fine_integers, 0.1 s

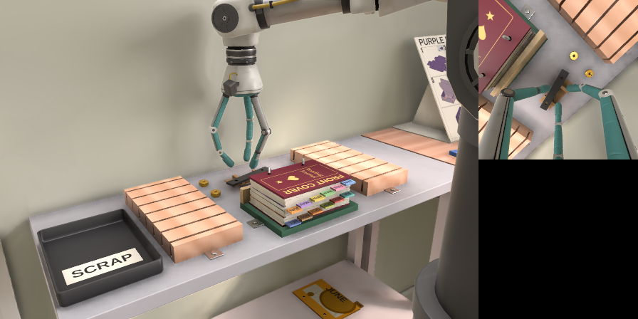R 620 -171 830, 0 0 -100, 97 24 0, 40, tips 0 -26 200, 23 13 200, -23 13 199. Base. Camera -93 255 1144, 81 -47 -35, -51 -86 -2
61976,-17084,82987,-19367,-24700,25,3980,0,-2608,19964,2280,1339,19962,-2269,1344,19943,0,0,0

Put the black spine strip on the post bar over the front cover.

61807,-17124,82946,-19378,-24692,18,3975,0,-2613,19961,2282,1351,19956,-2272,1355,19937,-3,-2,-1
